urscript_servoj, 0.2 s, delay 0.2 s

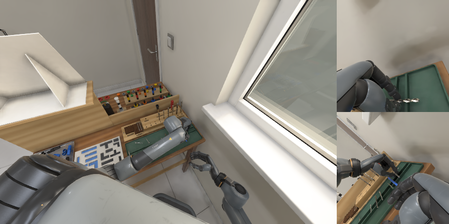R joints -22 29 -31 99 -59 30 155, 364 -19 57, -9 98 -17, 99 6 -16, 30, tips 17 23 123, 26 70 125, 6 70 124, -15 70 121. L joints 6 15 -35 103 2 -57 23, 547 59 34, 10 -6 -99, -94 33 -12, 0, tips 16 -37 123, 24 -53 125, 6 -44 66, -13 -40 58. Torso joints 696. Base. Head 20 48. Camera 124 26 665, 63 23 -74, 34 -94 0
servoj([-0.3837, 0.5139, -0.5452, 1.7302, -1.0330, 0.5156, 2.7037]) # right
rq_move(175) # right
set_thumb([0.017, 0.023, 0.123]) # right
set_index([0.026, 0.070, 0.125]) # right
set_middle([0.006, 0.070, 0.124]) # right
set_ring([-0.015, 0.070, 0.121]) # right
servoj([0.1115, 0.2685, -0.6088, 1.7954, 0.0291, -0.9986, 0.4012]) # left
rq_move(255) # left
set_thumb([0.016, -0.037, 0.123]) # left
set_index([0.024, -0.053, 0.125]) # left
set_middle([0.006, -0.044, 0.066]) # left
set_ring([-0.013, -0.040, 0.058]) # left
set_torso([0.696])
set_base([0.000, 0.000, 0.0000])
set_head([0.3521, 0.8384])

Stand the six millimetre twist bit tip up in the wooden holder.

rq_move(173) # right
set_thumb([0.017, 0.023, 0.124]) # right
set_middle([0.006, 0.070, 0.125]) # right
servoj([0.0918, 0.5798, -0.6640, 1.9854, 0.3816, -0.7769, 0.0167]) # left
set_thumb([0.018, -0.045, 0.120]) # left
set_index([0.024, -0.045, 0.122]) # left
set_middle([0.006, -0.044, 0.063]) # left
set_ring([-0.013, -0.041, 0.058]) # left
